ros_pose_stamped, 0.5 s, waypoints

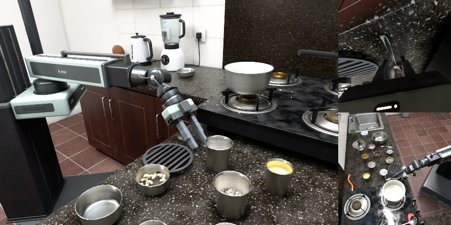R 660 -471 17, 42 -56 -71, 80 60 0, 38. Camera 527 -1128 429, 6 91 -41, 100 -9 -5
pose: {position: {x: 0.6601, y: -0.4713, z: 0.0171}, orientation: {x: 0.415, y: 0.826, z: -0.169, w: 0.342}}
gripper: {position: 0.0380}

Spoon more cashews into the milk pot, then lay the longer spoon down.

pose: {position: {x: 0.6632, y: -0.4682, z: 0.0179}, orientation: {x: 0.400, y: 0.833, z: -0.163, w: 0.345}}
